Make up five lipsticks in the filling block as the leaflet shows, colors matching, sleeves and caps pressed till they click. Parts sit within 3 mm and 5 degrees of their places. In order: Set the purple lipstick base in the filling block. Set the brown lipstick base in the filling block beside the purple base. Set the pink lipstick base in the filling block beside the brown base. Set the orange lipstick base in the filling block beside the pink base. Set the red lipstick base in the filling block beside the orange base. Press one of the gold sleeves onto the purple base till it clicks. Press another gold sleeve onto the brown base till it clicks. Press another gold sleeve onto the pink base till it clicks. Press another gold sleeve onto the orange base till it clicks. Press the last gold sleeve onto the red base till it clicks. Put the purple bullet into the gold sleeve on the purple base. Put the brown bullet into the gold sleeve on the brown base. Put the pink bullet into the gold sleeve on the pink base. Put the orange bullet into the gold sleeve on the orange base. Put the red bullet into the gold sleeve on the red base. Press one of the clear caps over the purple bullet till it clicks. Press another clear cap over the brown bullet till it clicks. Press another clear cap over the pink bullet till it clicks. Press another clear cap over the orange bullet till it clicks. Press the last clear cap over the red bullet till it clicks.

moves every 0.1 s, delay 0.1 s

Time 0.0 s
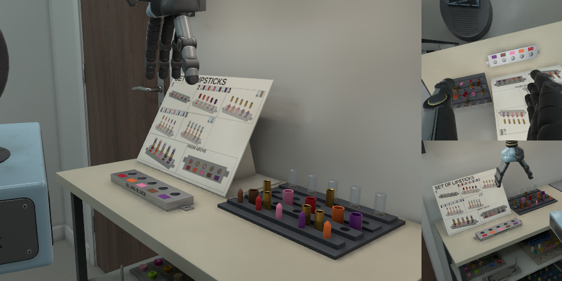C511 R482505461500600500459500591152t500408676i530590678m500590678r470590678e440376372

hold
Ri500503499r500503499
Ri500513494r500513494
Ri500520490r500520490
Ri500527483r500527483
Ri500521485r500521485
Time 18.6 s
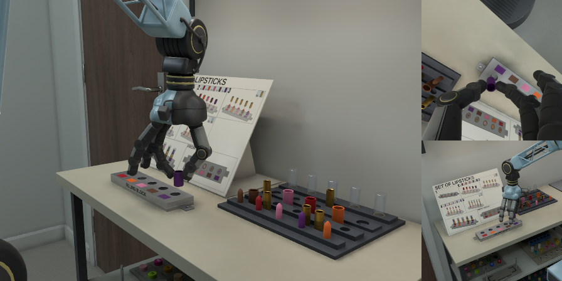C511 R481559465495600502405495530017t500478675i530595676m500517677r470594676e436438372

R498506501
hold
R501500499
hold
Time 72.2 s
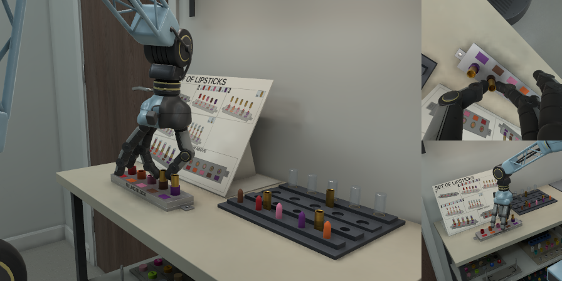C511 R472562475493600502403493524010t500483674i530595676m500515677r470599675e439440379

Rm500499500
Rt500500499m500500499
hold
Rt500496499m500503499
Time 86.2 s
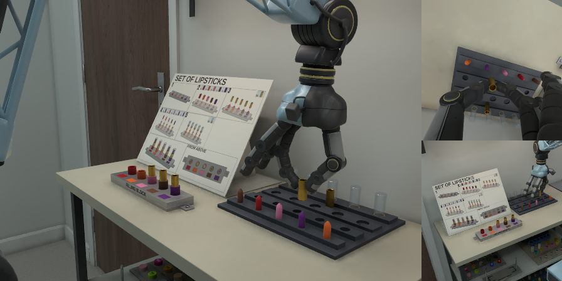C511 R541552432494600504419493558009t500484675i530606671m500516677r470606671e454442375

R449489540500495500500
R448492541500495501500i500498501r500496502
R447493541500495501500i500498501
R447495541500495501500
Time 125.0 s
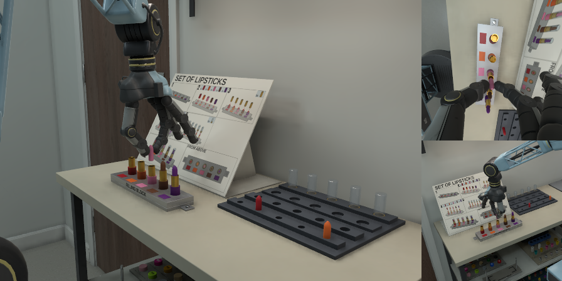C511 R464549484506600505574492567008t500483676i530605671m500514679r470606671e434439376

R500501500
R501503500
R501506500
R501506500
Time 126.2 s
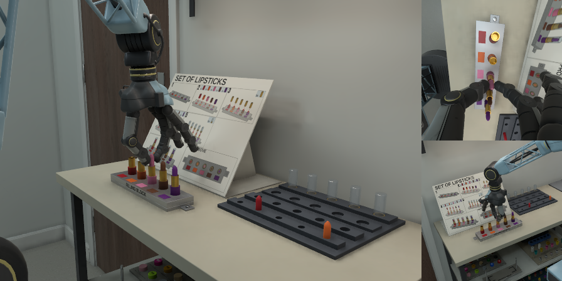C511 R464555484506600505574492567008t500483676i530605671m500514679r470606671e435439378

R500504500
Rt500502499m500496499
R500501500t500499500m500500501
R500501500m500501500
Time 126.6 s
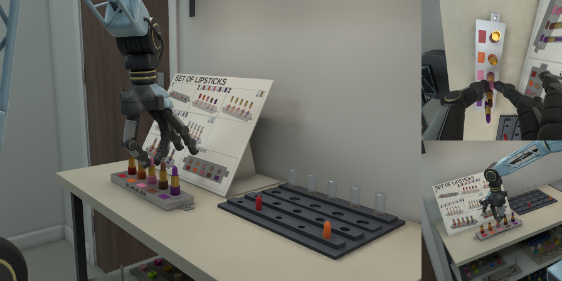C511 R464556484506600505574492567009t500483676i530605671m500515679r470606671e436440379

Rt500499500
Rt500499500m500501499
Rt500498500m500502500
Rt500494500i500502499m500506500r500502499
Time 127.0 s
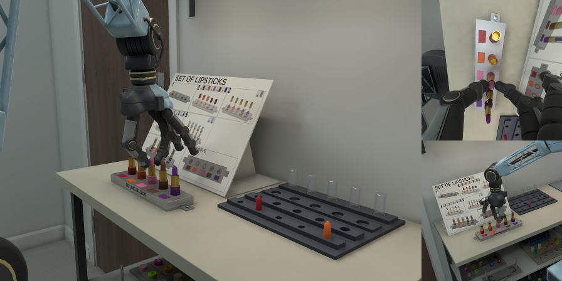C511 R464557484506600505574492567011t500482676i530605671m500516679r470606671e436440379

Ri500511493r500510493
Rt500497499i500513491m500503499r500514490
Ri500513491r500514490
R500497500i500510493r500509493
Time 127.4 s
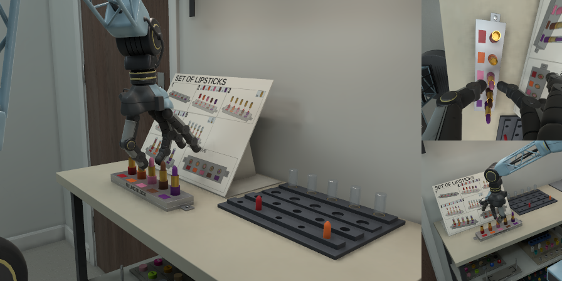C511 R464557484506600505574492567021t500477676i530616664m500521678r470617663e436440379

R500487500i500506495r500505496
R503478496
R513480479i500503497r500504497
R525488460r500502498
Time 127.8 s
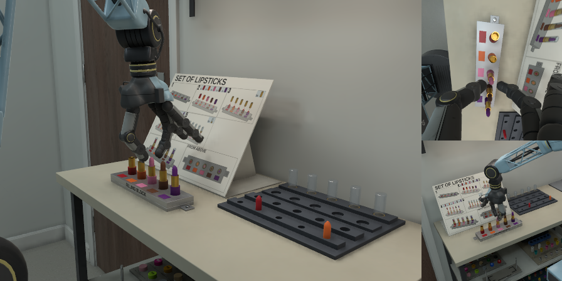C511 R465551483506600505574492567021t500477675i530621661m500521678r470623658e435439377

R534494448
R538496446i500505496
R543499445r500503497
R546500445i500502498
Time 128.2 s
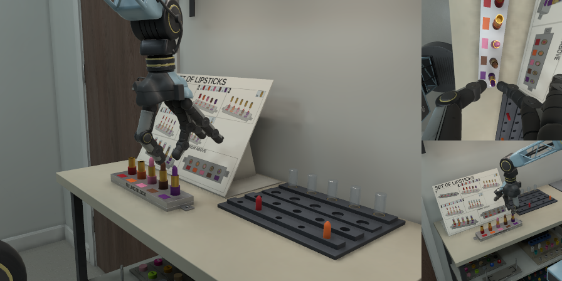C511 R479549464506600506574492567021t500477675i530624658m500521678r470622659e430437364

R549500447
R551501449
R553501452
R555503454
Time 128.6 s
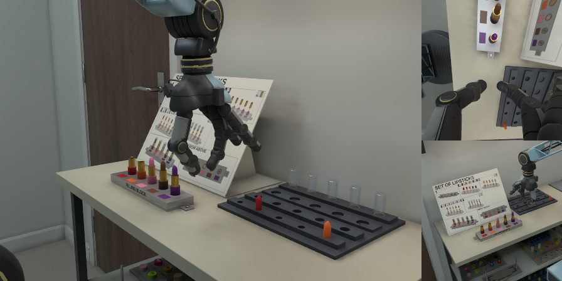C511 R499549443505600506574492567021t500477675i530625657m500521678r470622659e428436357

R558503457
R560505460
R560505463
R560507466
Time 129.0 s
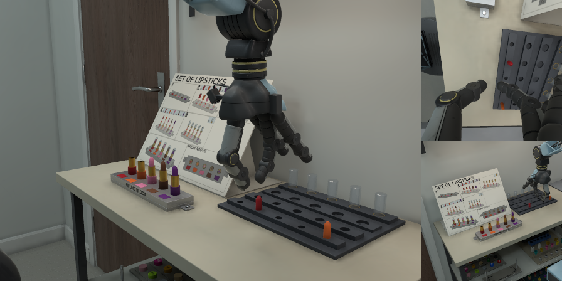C511 R519550429505600506574492567021t500477675i530625657m500521678r470622659e433437358

R559508470
R554511475
R542513482
R529514488e520506515
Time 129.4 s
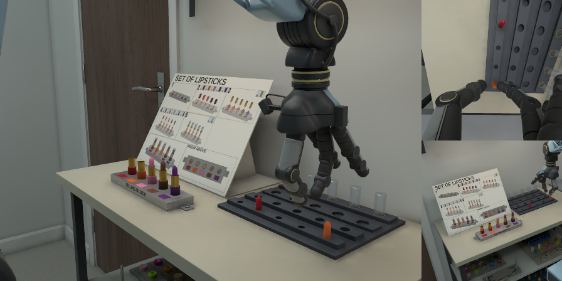C511 R545554416505600505574493567021t500477675i530625657m500521678r470622659e445439366

R515511495
R505508499
hold
hold
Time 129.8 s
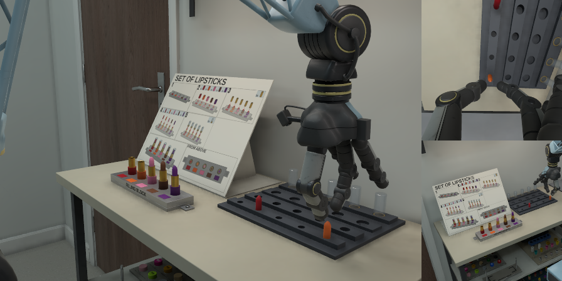C511 R551558414506600505574492567021t500477675i530625657m500521678r470622659e451440370

hold
hold
hold
R500508499
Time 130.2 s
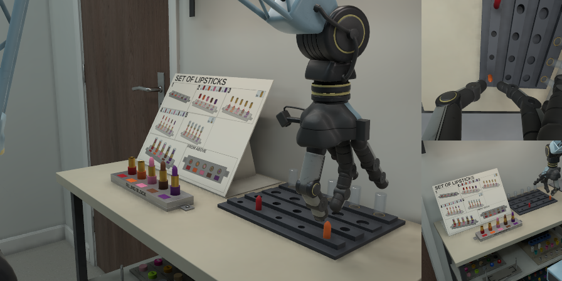C511 R551558414506600505574492567021t500477675i530625657m500521678r470622659e450440370

R500516499
R500520499
R500517500t500501500m500499500r500502498
R500512500t500504500m500495500
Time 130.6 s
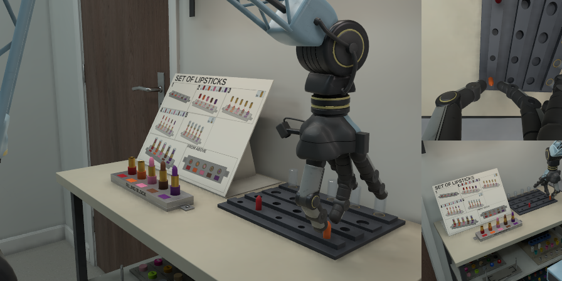C511 R551564414506600505574492567021t500477675i530625657m500521678r470622659e452441371

R500507500
R499503500t500504500m500495500r500503497
Rt500504500m500495500
R500500500t500504500m500495500
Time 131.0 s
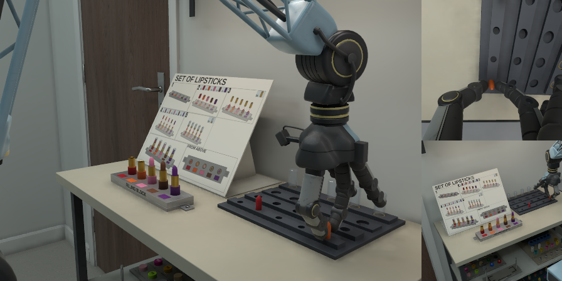C511 R551567414506600505574492567012t500481675i530625657m500516678r470621660e453441372

Rt500499501m500499500
Rt500502499i500498502m500495498r500502498
Ri500493506m500494497r500499501
Rt500505498m500493497r500497503
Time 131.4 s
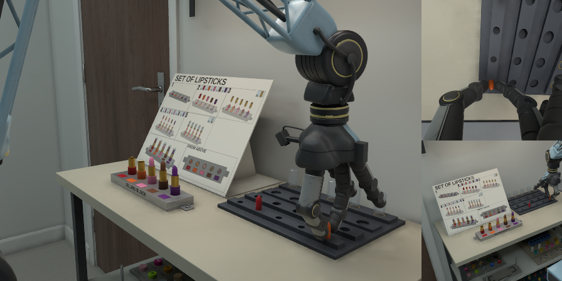C511 R551567414506600505574492567009t500482676i530624658m500514678r470620661e453441372

R500490500i500493506m500494498r500496503
R500474500i500493505r500496503
R492461504t500504499r500496503
R477458511r500496503
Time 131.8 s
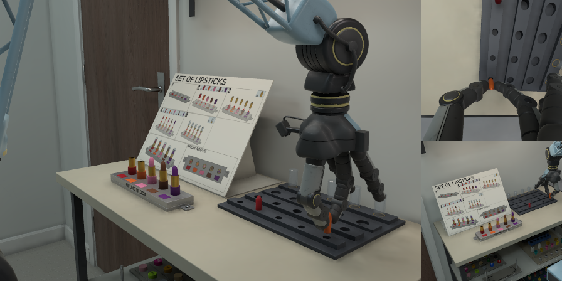C511 R551560414506600505574492567008t500482675i530614666m500514678r470616665e452441371

R460464520i500495503r500496503
R447472527i500494503
R441481532
R439486536i500497502
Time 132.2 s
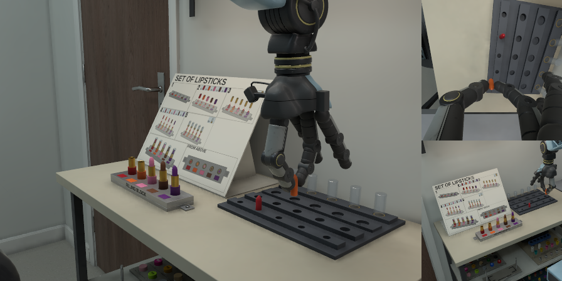C511 R534547421507600505574492567008t500483676i530607669m500514678r470611668e439438363

R440490539
R441492541
R443494543
R444496545
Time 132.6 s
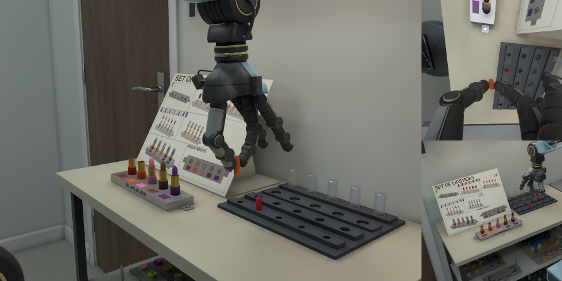C511 R509543437507600505574492567008t500483676i530606671m500514678r470611668e429437356

R445497548
R447498550
R449499551
R451501553
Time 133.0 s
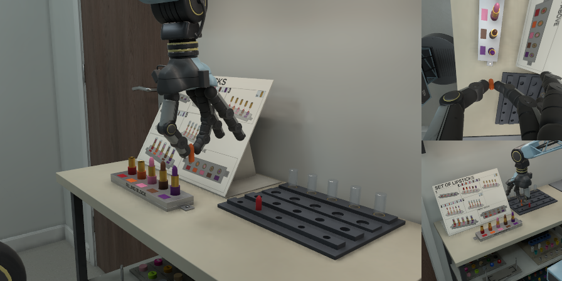C511 R487542455507600505574492567008t500483676i530606671m500514678r470611668e427437356

R453503555
R456504556
R460506555
R463508553
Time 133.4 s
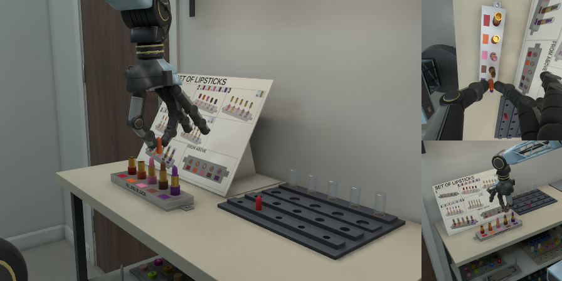C511 R468543476506600504574492567008t500483676i530606671m500514678r470611668e431437367

R470511546
R478514535
R488513522
R494510509
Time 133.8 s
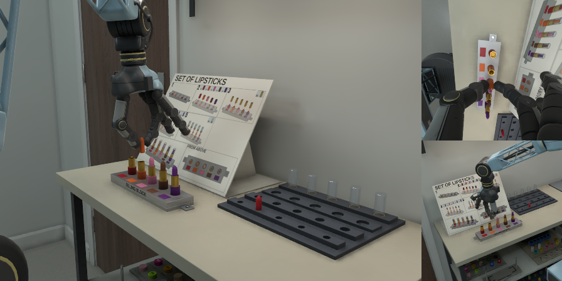C511 R456547493506600504574493567008t500483676i530606671m500514678r470611668e434440381

R500505502
R501502499
hold
hold
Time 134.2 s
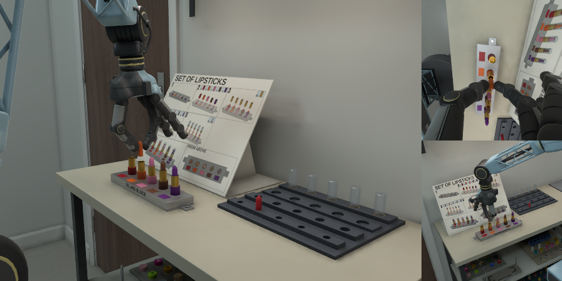C511 R456549494506600505574492567008t500483676i530606671m500514678r470611668e435441384

hold
hold
R500502500
R500504500
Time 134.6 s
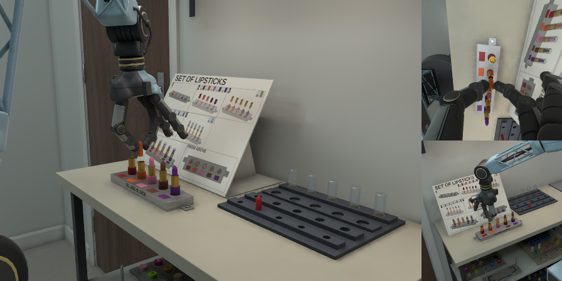C511 R456549494506600505574492567008t500483676i530606671m500514678r470611668e435441384

R500506500
R501506500
R501506500
R500506500
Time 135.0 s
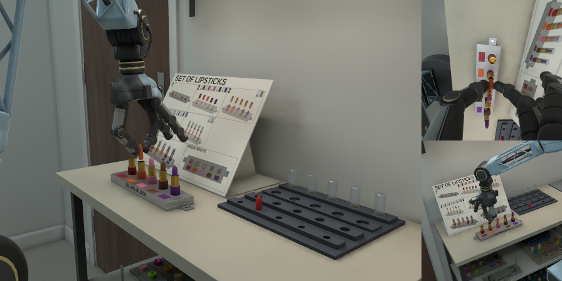C511 R456552494506600505574492567008t500483676i530606671m500514678r470611668e435441384

R500506500
R500506500
R500506500
R500505499
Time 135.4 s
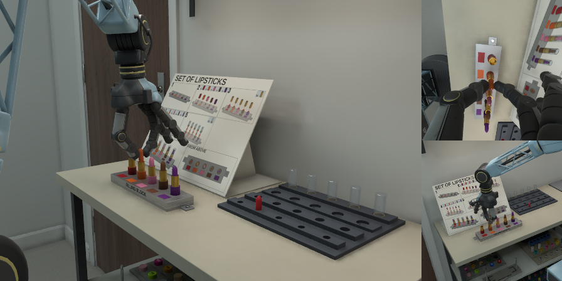C511 R456554494506600505574492567008t500483676i530606671m500514678r470611668e436441385

R500505499
R500505500
R500504500
R500503500t500502499m500496499
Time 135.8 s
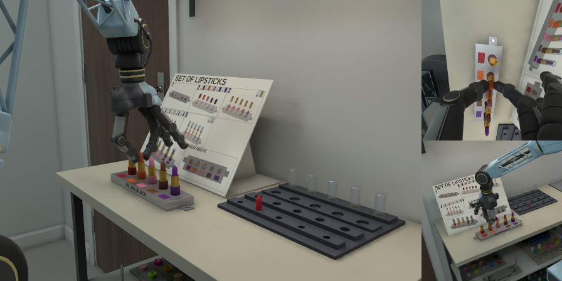C511 R456556494506600505574492567008t500483676i530606671m500514678r470611668e436441386

Rt500501500m500499500
Rt500499500m500501500
hold
R500501500t500498500m500501500
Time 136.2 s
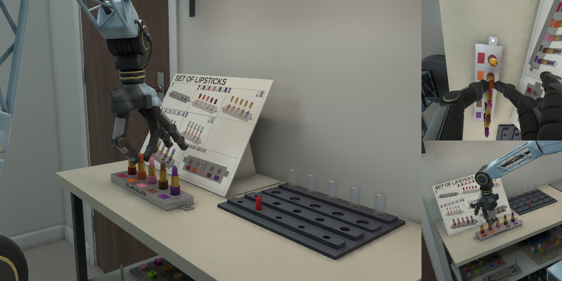C511 R456557494506600505574492567010t500482676i530606671m500515679r470611668e436442386

hold
Rt500496500m500504500
Rt500496500i500508495m500505500r500506495
Ri500513491r500510492
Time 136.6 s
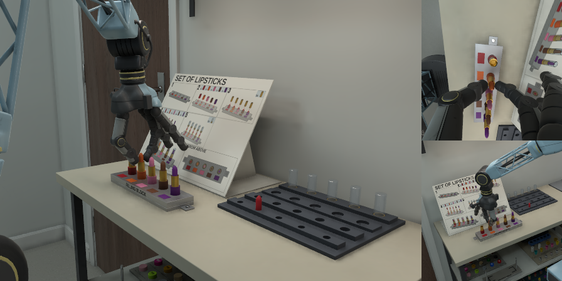C511 R456557494506600505574492567013t500480676i530606671m500517679r470611668e436442386

Ri500514490r500510492
R500495499i500511492r500508494
R501489498i500507494r500505496
R508482488
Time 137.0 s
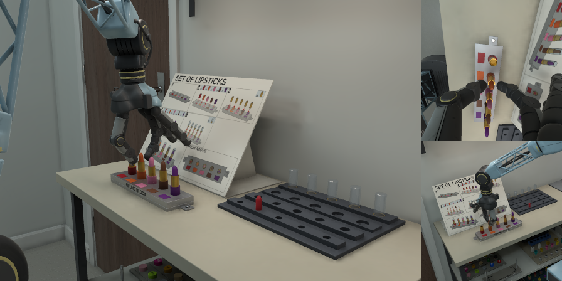C511 R456556494506600505574492567020t500477676i530623659m500521679r470623658e436441386

R518479474i500503498r500501499
R524480458i500503497
R524486450i500503497
R523492444
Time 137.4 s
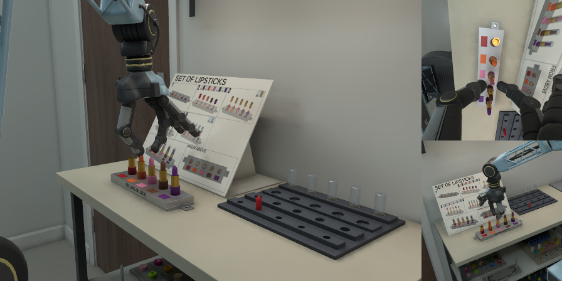C511 R463549483506600506574492567021t500477676i530624658m500521679r470623658e434439376

R524495441r500502498
R524497439
R527498440
R532500443
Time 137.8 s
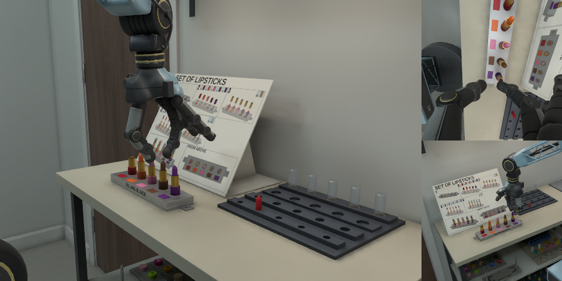C511 R473547460506600506574492567021t500477676i530624657m500521679r470623659e427437359

R539502448
R548505459r500503497
R556507470
R561508486
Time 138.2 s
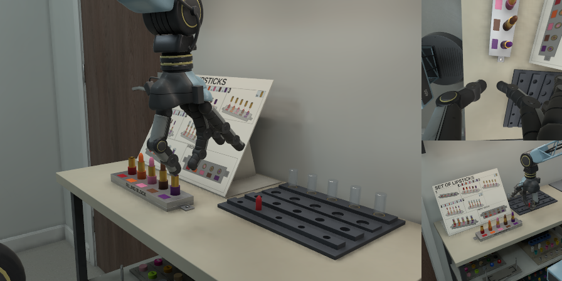C511 R490548441505600506574492567021t500477676i530624657m500521679r470623659e423437349

R562510499
R559512510
R554514515
R542515516
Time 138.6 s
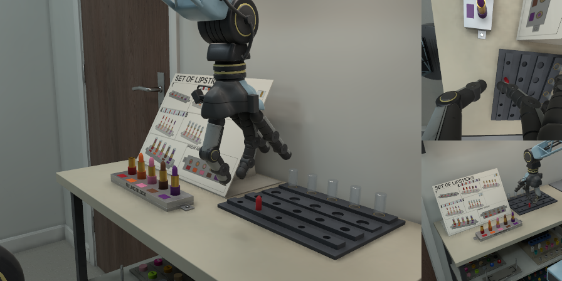C511 R514552441505600505574493567021t500477676i530624657m500521679r470622659e433437361

R530516513
R516514508
R507509504
R501504501
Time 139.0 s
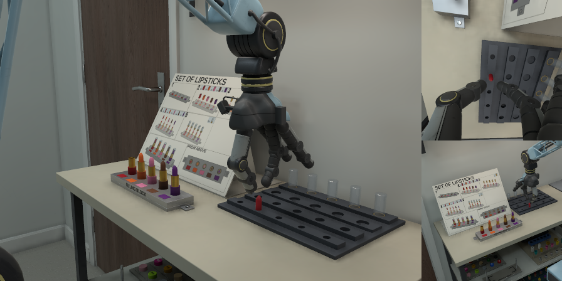C511 R524558445505600505574493567021t500477676i530624657m500521679r470622659e443439372

hold
hold
hold
hold
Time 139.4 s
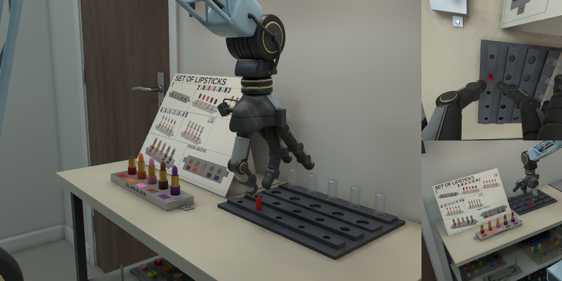C511 R525558446506600505574492567021t500477676i530624657m500521679r470622659e444439372

R500508500
R499516500
R499520500
R500517500t500502500m500497499r500502498
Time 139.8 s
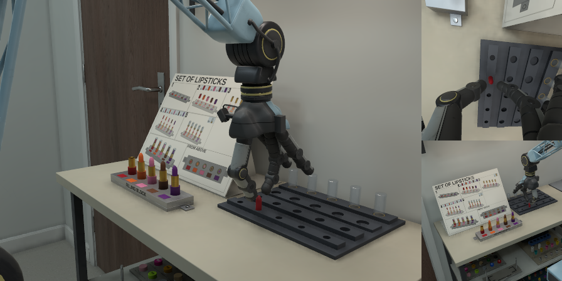C511 R524562446506600505574492567021t500477676i530624657m500521679r470622659e444440373

R500512500t500505500m500494499
R500507500m500494500
Rt500505500m500495500
Rt500505500m500495500
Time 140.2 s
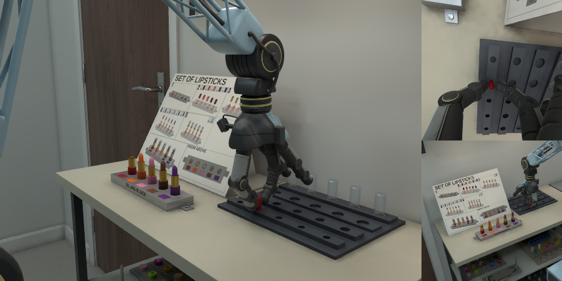C511 R524567446506600505574492567012t500481676i530624657m500516678r470621660e446440375

Rt500502500m500499500
Rt500502499i500498501m500495498r500502498
Rt500503498i500493506m500493497r500499501
Rt500504498i500493506m500492497r500496503
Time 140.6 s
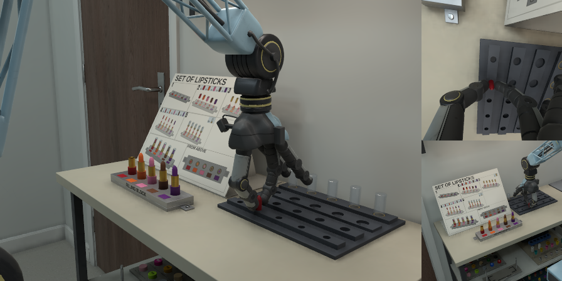C511 R524567446506600505574492567009t500482676i530623658m500514678r470621661e446440375

Ri500493506r500496503
R500491500i500492506r500496503
R500474500i500492506r500494504
R491461497i500493505r500494504
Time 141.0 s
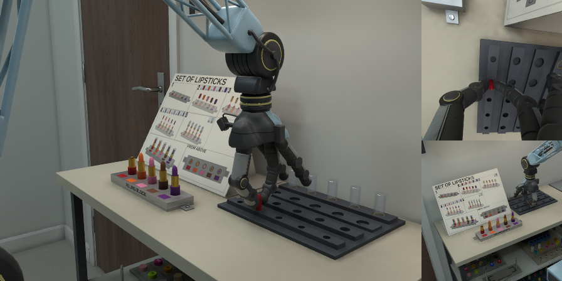C511 R524565446506600505574492567008t500483676i530614666m500514678r470616664e446440375

R474460492i500495503r500494504
R455467489r500494504
R441474488
R435480494i500498501
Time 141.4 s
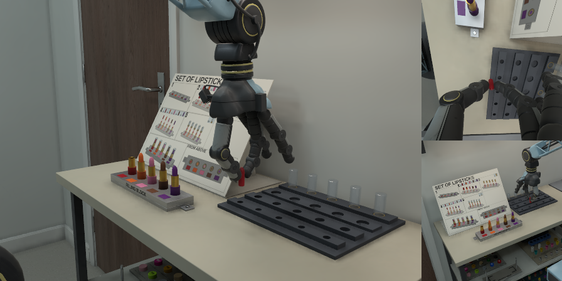C511 R512550442506600506574491567008t500483676i530607670m500514678r470608669e436437364

R431484504
R434488518
R438491531
R446493545
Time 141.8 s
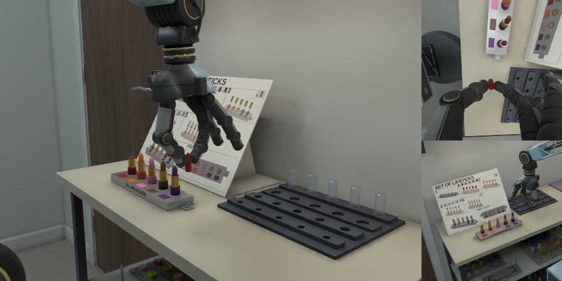C511 R489544443507600506574491567008t500483676i530606671m500514678r470607670e423437350

R454495555
R462498562
R468500566
R471502567
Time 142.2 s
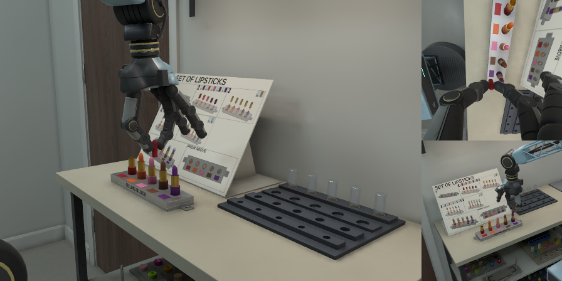C511 R468542466507600505574492567008t500483676i530606671m500514678r470607670e426437357

R472504566
R472507564
R472509559
R474512549
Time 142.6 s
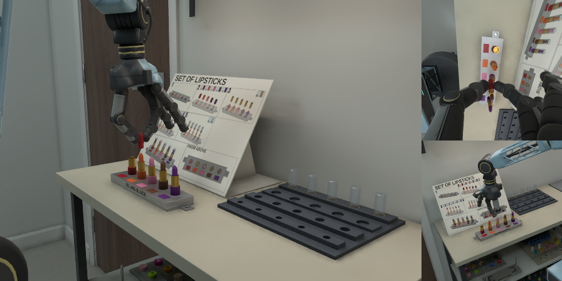C511 R456543491506600504574493567008t500483676i530606671m500514678r470607670e433439377

R479515535
R487515521
R494511509
R499506502
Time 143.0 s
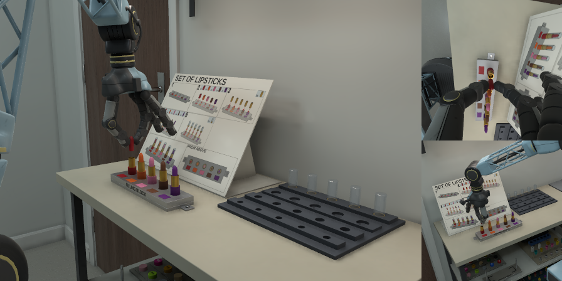C511 R448549504506600504574493567008t500483676i530606671m500514678r470607670e436443391

hold
hold
R500500500
hold
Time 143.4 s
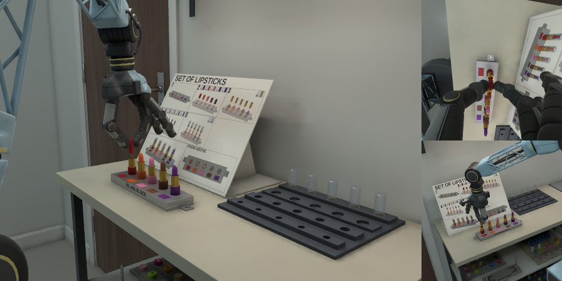C511 R448550504506600505574492567008t500483676i530606671m500514678r470607670e436443391

hold
R500501500
R500503500
R500506500
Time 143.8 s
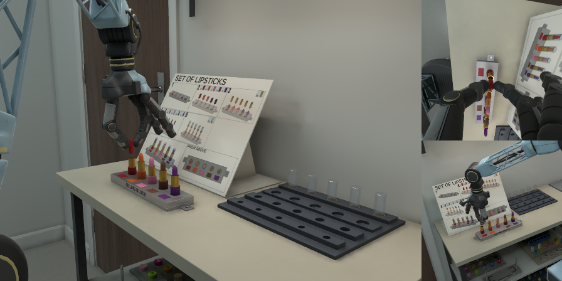C511 R448550504506600505574492567008t500483676i530606671m500514678r470607670e436443391

R500506500
R501506500
R501506500
R500506500
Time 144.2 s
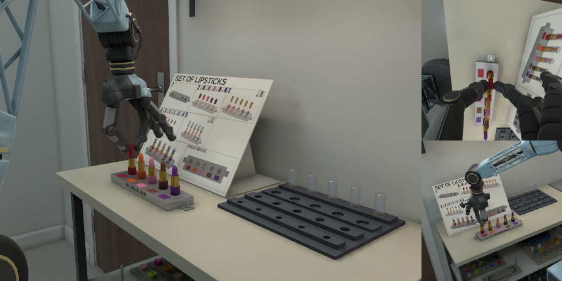C511 R448552504506600505574492567008t500483676i530606671m500514678r470607670e437443392

R500506500
R500506500
R500506500
R500506500
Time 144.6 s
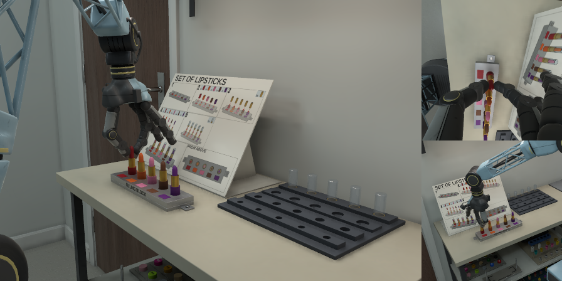C511 R448555504506600505574492567008t500483676i530606671m500514678r470607670e437444393

R500505499
Rm500494498r500499500
R500502500t500502499m500497499
Rt500499500m500499500r500501500
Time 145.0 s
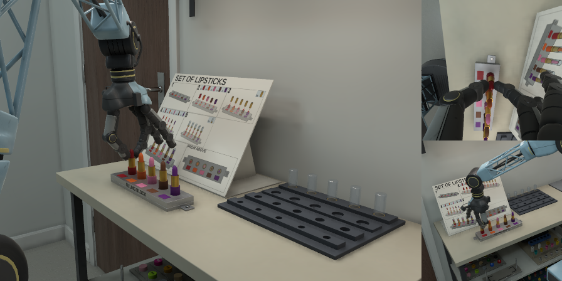C511 R448557504506600505574492567008t500483676i530606671m500514678r470606671e437444394

R500501500m500501500
Rt500499500
Rt500499500m500501500
Rt500498500m500502500r500499500
